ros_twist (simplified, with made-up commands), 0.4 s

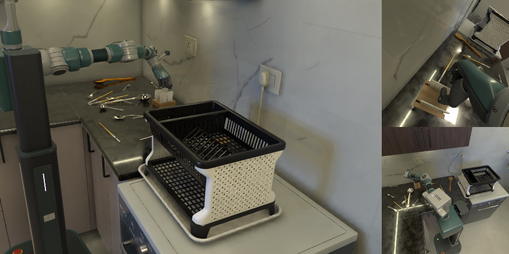R 141 -807 109, 0 -21 -98, -100 7 -1, 16, tips 17 25 106, 17 69 107, 6 43 75, -10 40 66, -21 39 60. Base. Camera -1504 310 761, 71 -57 -41, -61 -79 4

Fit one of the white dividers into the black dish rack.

twist: {linear: {x: -0.008, y: 0.002, z: -0.095}, angular: {x: -0.03, y: -0.02, z: 0.02}}
gripper: {position: 0.014}
thumb: {thumb_x: 0.000, thumb_y: 0.008, thumb_z: 0.000}
index: {index_x: 0.000, index_y: -0.005, index_z: 0.000}
middle: {middle_x: 0.000, middle_y: 0.000, middle_z: 0.000}
ring: {ring_x: 0.000, ring_y: 0.000, ring_z: 0.000}
little: {little_x: 0.000, little_y: 0.000, little_z: 0.000}
cmd_vel: {linear: {x: 0.000, y: 0.000}, angular: {z: 0.000}}
